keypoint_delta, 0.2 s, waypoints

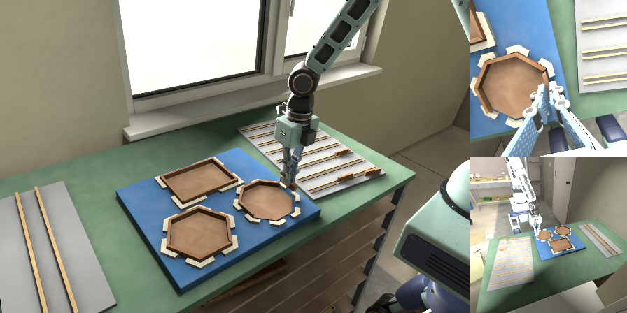R 168 539 724, 0 100 0, 81 0 59, 5. Base. Camera 620, 2 55 83, 100 -4 0

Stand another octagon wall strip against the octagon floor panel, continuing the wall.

R502509501503500502495500495 B500500500
